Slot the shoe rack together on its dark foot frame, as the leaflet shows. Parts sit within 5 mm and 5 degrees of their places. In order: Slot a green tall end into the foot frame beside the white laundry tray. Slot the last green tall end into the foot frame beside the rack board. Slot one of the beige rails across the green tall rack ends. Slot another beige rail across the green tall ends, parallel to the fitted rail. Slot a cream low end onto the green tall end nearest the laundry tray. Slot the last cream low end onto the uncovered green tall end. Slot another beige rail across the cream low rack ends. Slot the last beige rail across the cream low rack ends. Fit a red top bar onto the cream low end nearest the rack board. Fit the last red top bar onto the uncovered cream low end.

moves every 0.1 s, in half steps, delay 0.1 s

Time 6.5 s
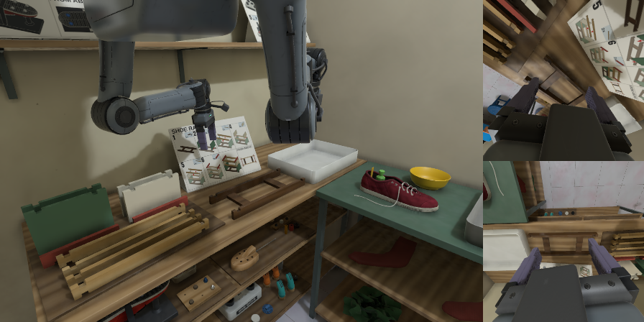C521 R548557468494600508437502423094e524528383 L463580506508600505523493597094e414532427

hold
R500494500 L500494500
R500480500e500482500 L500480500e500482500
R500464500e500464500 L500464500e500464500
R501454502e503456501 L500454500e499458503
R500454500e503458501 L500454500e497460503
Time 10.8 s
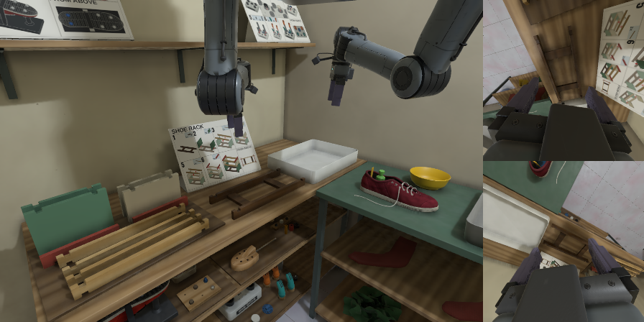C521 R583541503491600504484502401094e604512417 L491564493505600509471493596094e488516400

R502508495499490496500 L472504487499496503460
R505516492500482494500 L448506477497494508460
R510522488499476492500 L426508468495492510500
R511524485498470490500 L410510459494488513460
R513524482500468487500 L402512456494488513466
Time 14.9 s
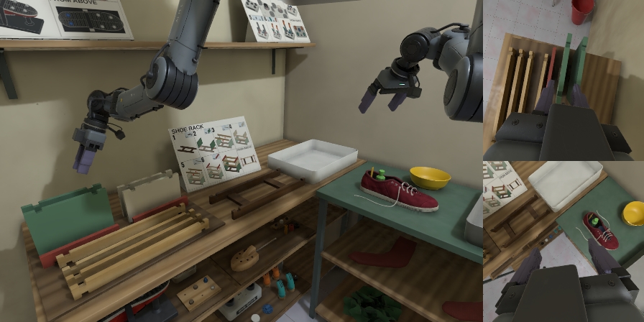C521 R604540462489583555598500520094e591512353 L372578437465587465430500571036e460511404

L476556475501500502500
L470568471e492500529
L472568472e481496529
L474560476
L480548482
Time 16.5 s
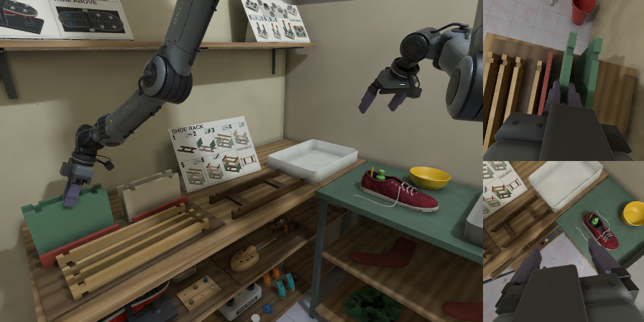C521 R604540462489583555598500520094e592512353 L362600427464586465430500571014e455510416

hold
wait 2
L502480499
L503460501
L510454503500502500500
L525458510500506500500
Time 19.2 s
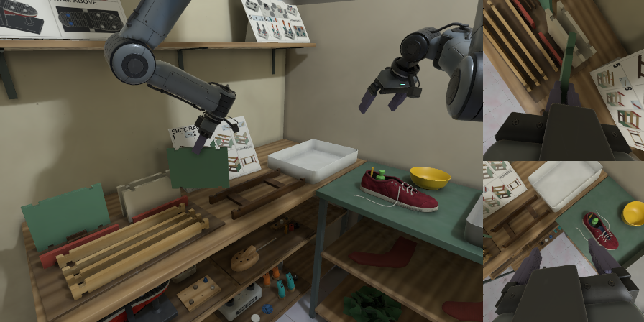C521 R604540462489583555598500520094e592512353 L457577479450586503505500600014e435497414

L589494560501524502500
L590490562500524500500
L592490562500522500500
L593492561500524500500
L592498562500524500500
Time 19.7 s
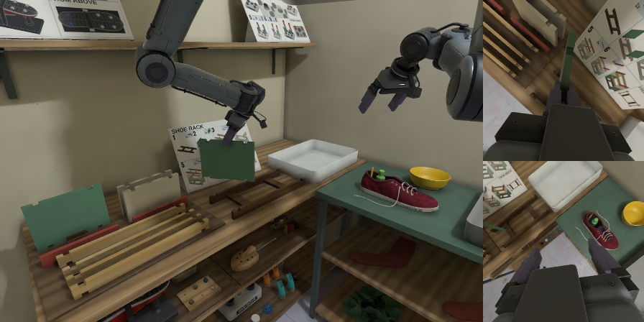C521 R604540462489583555598500520094e592512353 L483576496451586514528500596014e442502437

L592504562501524497500
L592508562501524497500
L589512560500522500500
L590514562500522500500
L592518562500522500500
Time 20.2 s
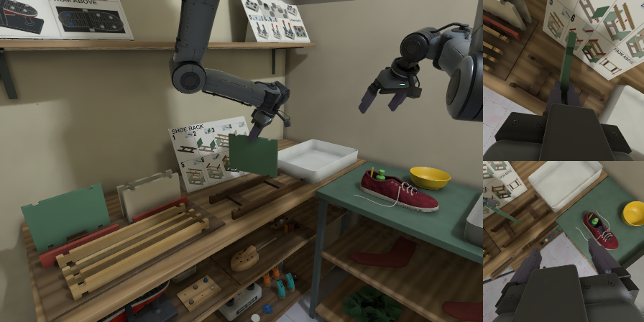C521 R604540462489583555598500520094e592512353 L508578513455586525549501587014e460508450

L589520560500522500500
L588522559499522498500
L589524560501524497500
L588526559502522499500
L581526555500520500500
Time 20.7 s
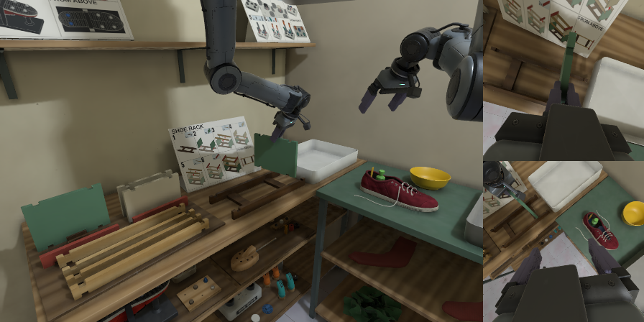C521 R604540462489583555598500520094e592512353 L533585530462586534567500575014e484510459

L571526548500518500500
L551524534500512500500
L532520522499508498500
L514512510
L503502503
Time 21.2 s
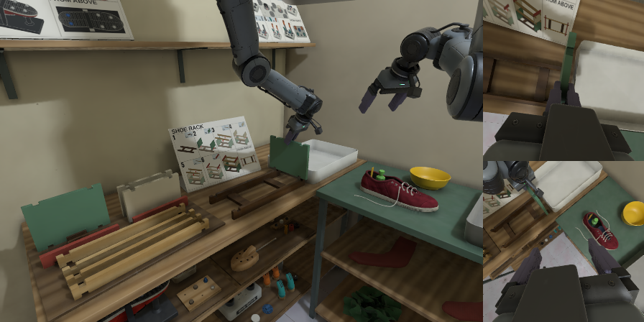C521 R604540462489583555598500520094e592512353 L548592540467586538575500566014e506506465

hold
hold
hold
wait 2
L501508497501502502500
L500516496
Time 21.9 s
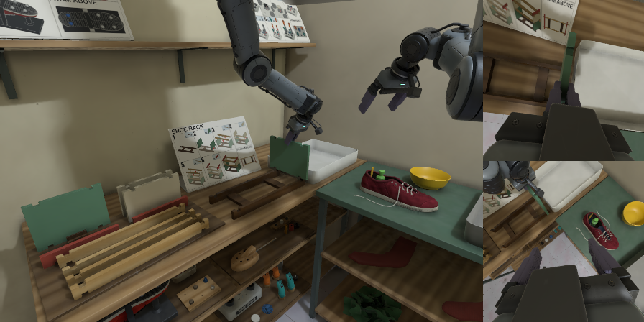C521 R604540462489583555598500520094e592512353 L548592541467586538575500566014e507505465

L500518496
L499518498
L500520500
L502518499
L500510500
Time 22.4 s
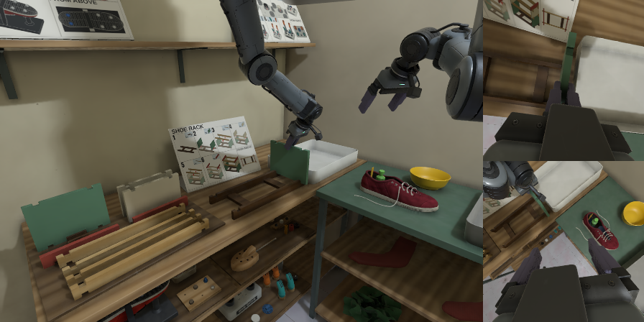C521 R604540462489583555598500520094e592512353 L548598540466586538576501565014e511505465

hold
hold
L499504498500500500522
hold
hold
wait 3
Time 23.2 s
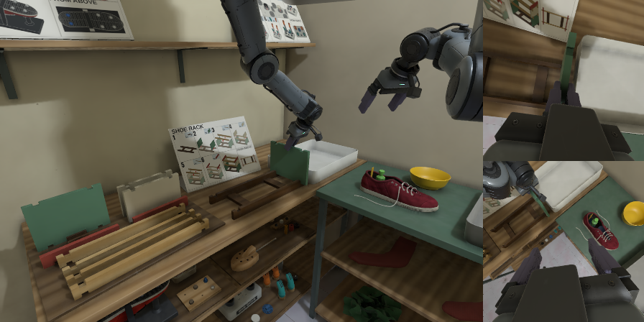C521 R604540462489583555598500520094e592512353 L548598540466586538576501565021e512504465

hold
hold
L500496500
L500480500
L496462500
